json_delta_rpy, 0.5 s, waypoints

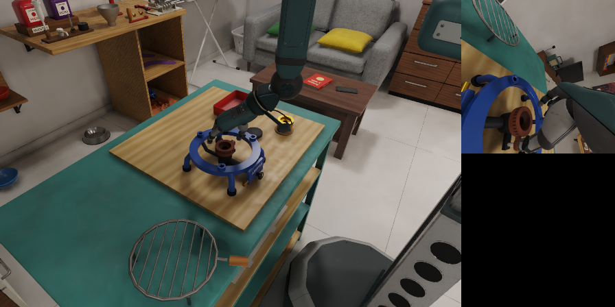R 470 315 116, 39 -11 -92, 44 89 9, 49, tips 15 3 124, 15 91 126, 6 43 74. Camera 9 757 605, 54 -54 -65, -70 -71 2

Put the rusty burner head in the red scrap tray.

{"arm": {"position": {"x": 0.2, "y": 0.2, "z": -14.0}, "rotation": {"roll": 0.0, "pitch": 0.0, "yaw": -0.1}, "grip": 0.50, "thumb": {"thumb_x": -0.1, "thumb_y": 0.3, "thumb_z": 0.0}, "index": {"index_x": 0.0, "index_y": 0.9, "index_z": 0.0}, "middle": {"middle_x": 0.0, "middle_y": -0.1, "middle_z": -0.4}}}
